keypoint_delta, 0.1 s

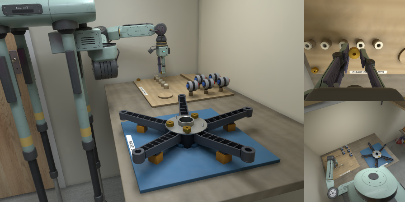R 50 310 1371, 0 100 1, 24 1 -97, 25. Base. Camera 419, -2 35 94, 100 6 0

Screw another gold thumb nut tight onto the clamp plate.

R503492435504500472495499520 B500500500
